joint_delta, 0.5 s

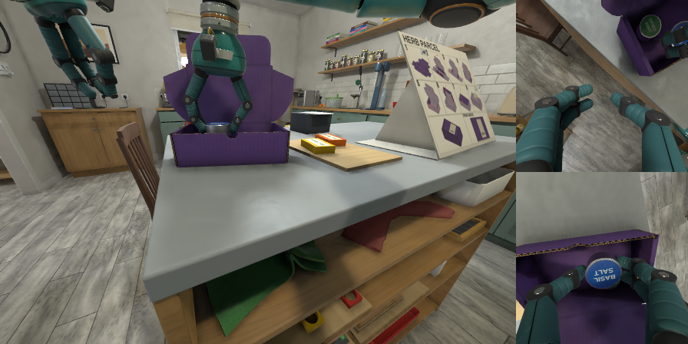R joints 103 34 -59 80 82 -95 -17, 556 0 204, 9 10 -99, 12 99 11, 42, tips 0 -29 145, 12 29 146, -12 31 146. L joints 107 68 -67 97 -84 87 -73, 557 188 270, 20 -11 -97, -60 -80 -3, 25, tips 0 22 145, 12 -21 146, -12 -20 146. Torso joints 429. Base. Camera 194 -16 250, 91 -16 -38, -17 -98 0

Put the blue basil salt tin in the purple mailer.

R460497471509475551500485t500532487i500475492m500472491 L499500500500500499500499t500500500i500500500m500499500 B500500500
